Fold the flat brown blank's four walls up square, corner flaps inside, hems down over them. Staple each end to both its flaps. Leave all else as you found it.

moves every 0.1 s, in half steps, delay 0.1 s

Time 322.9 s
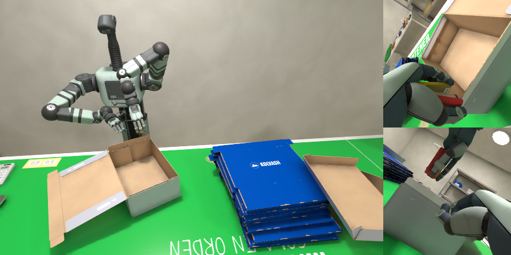C532 R410663498552573455529436429000t529555586i518536554m504534554r492531550e312639517 L432648486510599507463497593041t512483605i520434606m503427605r487436603e460568546

hold
hold
R500500504 Lt500498499
Lt501494499i497505499m500504500
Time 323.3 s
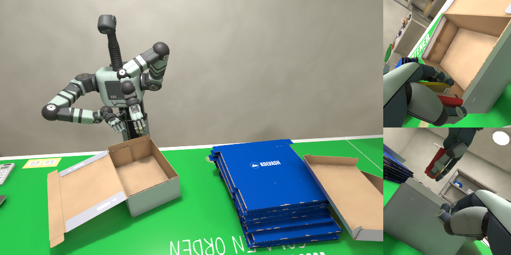C532 R410663498552573455529436429000t529555586i518536554m504534554r492531550e312639517 L432648486510599507463497593041t512483605i520434606m503427605r487436603e460568546

Lt501491498i497507499m500505500
hold
Li497506499m500505500r502501500
Lt500495499i497506499m500505499r502501500
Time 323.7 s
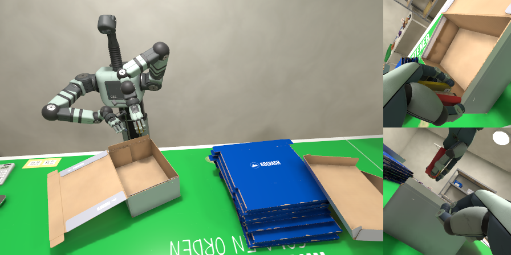C532 R410663498552573455529436429000t529555586i518536554m504534554r492531550e312639517 L433648486510599507463497593034t513478604i521436605m503428605r487437602e460568546

Lr502501500
Li497506499r503501500
Lt501495499m500504499
Lr503501500
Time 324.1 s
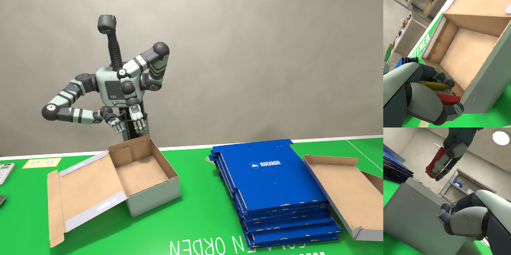C532 R410663498552573455529436429000t529555586i518536554m504534554r492531550e312639517 L433648486510599507463497593031t512477603i520437605m503430605r487438602e460568546

Lm500505500
hold
Li497506499
Lt500495499r502501500
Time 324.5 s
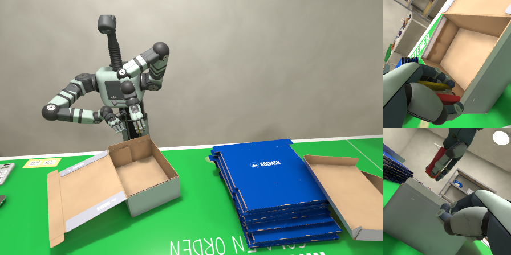C532 R410663498552573455529436429000t529555586i518536554m504534554r492531550e312639517 L433648486510599507463497593030t513477603i520438605m503431605r487439602e460568546

B503493506
Lm501504499 B509480518
Lt501495499r503502500 B515467530
B519458538
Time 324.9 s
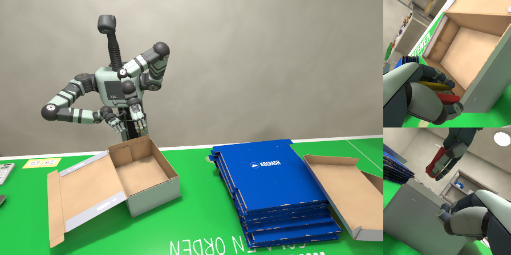C532 R410663497553573457532436430000t529555586i518536554m504534554r492531550e308639510 L433648486509599507459497591028t512476603i520439605m503432605r487440602e455568546

B520456540
Li497505499m500504499 B518460536
B513471526
B507486513
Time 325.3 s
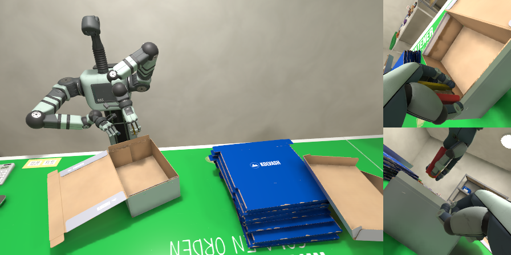C532 R402663490558573463538436434000t529555586i518536554m504534554r492531550e304639496 L426648481510599509450497587027t513476603i520439605m504432605r487441602e447568546

hold
hold
hold
hold
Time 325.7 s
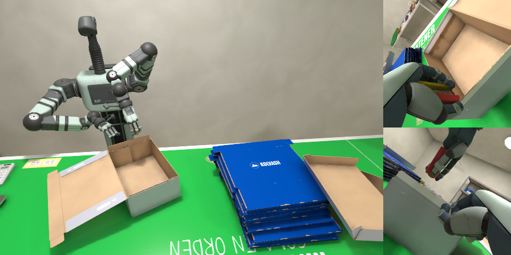C532 R404663489558573464540436435000t529555586i518536554m504534554r492531550e304639492 L428648482509599509448497585027t513476603i520439605m503432605r487441602e445568546

hold
hold
Lr502502500
hold
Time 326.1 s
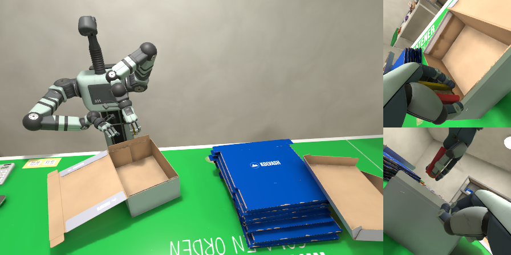C532 R403663489559573464540436435000t529555586i518536554m504534554r492531550e303639492 L426648481509599509448497586027t513476603i520439605m503432605r487441602e445568545

hold
R480480496497494487500 L484490497504492511500r503501500
R462458484495488474500 L469484492510484520500t500495499
R452446476498484471500 L463482490511482525500
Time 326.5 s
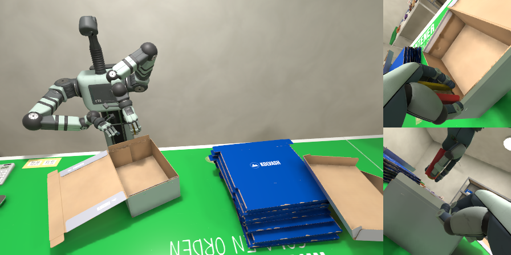C532 R402661489562570464539434436000t529555586i518536554m504534554r492531550e300638493 L426647481505599510446494584027t513476603i520440605m503433605r487441602e444568545

R448442475503480474500 L463482490511480525500
R446434473514478480500 L467480491511480525500i498505499
R449430471523480486500 L469480492511482525500
R451432472530486494500 L471482492511484527500m500504499e484500491
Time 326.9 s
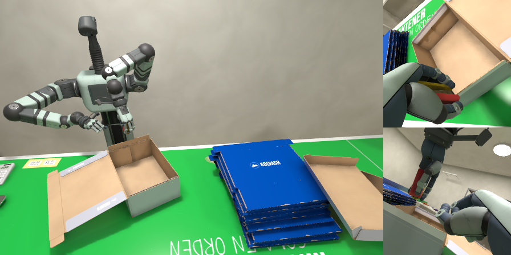C532 R391647483578558476534429439000t529555586i518536554m504534554r492531550e278624499 L417644479485597518437477574026t513475603i520440605m503433605r487441602e442569542

R454438474533492499500 L469484492511484527500i497505499
R460442477535500501500 L469482492513484525500m500504500r502502499
R466450479534504503500 L469484492513484525500
R471456482534508503500 L469484490513484527500
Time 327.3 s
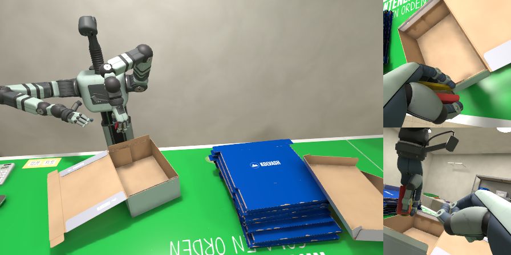C532 R381634478581558495536443426000t529555586i518536554m504534554r492531550e265608510 L409640477464590524435457562026t512475603i521440605m503433605r487442602e439570540

R474458487535512501500 L471484492515484528500
R476460487531516500500 L471482492513484525500m500504499
R476464489531518500500 L469484492513486525500
R477466491529518500500 L469484494515486528500
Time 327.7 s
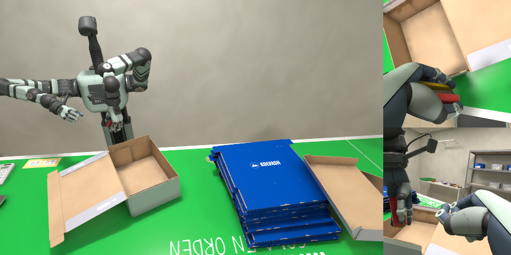C532 R374624473580559503528467410000t529555586i518536554m504534554r492531550e262598517 L400636474442577527439437547026t512475603i520441605m503433605r487442602e438574535

R480468490527518499500 L469484494515488528500
R482470490527520497500 L469484492515488526500
R483472492527520495500 L469486492515488526500
R483472494526520495500 L469486492515488528500
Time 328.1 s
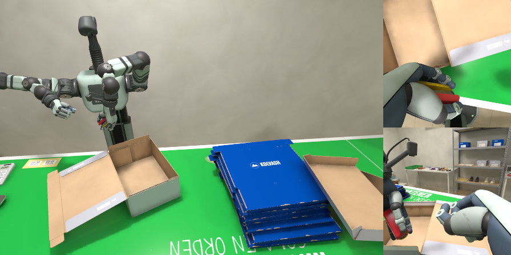C532 R370618471582558504516484403000t529555586i518536554m504534554r492531550e262594520 L393632472427562529448422535026t512475603i520441605m503433605r487442602e437577532

R485474495523520497500 L469484494517488528500
R492484498515514497500 L469484494517490528500
L469486494515492526500
L482492496509496516500
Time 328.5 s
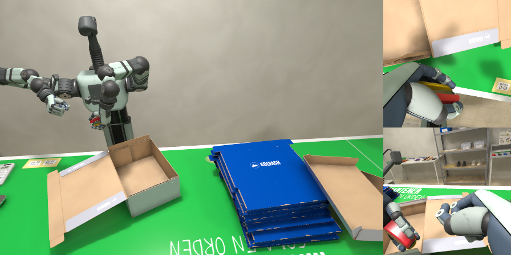C532 R366614469584554502502500400000t529555586i518536554m504534554r492531550e263590522 L385629469414542528463409520026t512475603i520441605m503433605r487442602e436582528

hold
hold
hold
hold
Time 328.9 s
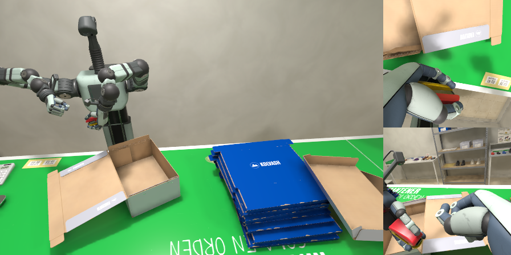C532 R366614469584554502502501400000t529555586i518536554m504534554r492531550e263589522 L382627468410534528469406515026t512475603i520441605m503433605r487442602e436584526

hold
R502500500
R504500501 L501500504
R504498501
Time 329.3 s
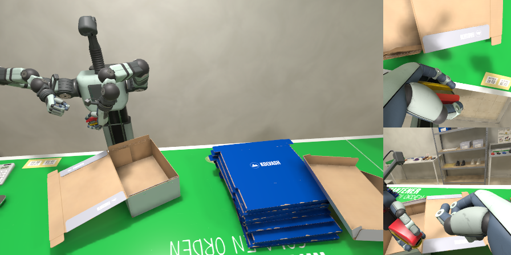C532 R366614469584554502502500400000t529555586i518536554m504534554r492531550e263589522 L383627469410534528469406515026t512475603i520441605m503433605r487442602e436584526

hold
hold
L501500504
Rt500496504i500496508
Rt498484513i499498531m501501502r500500501
